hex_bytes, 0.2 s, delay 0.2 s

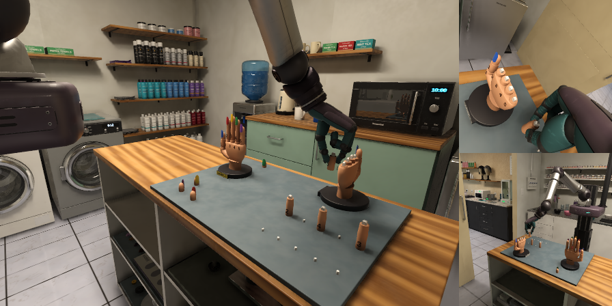R 246 176 549, 0 100 0, 97 0 -24, 2, tips 15 35 124, 16 60 125, 7 44 67, -10 40 59, -21 40 53. Base. Camera 333, 0 29 96, 100 0 0

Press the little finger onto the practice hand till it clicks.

8FA84F76680980AADAFF280080080080080080080180D7F8800800800800800800800800800
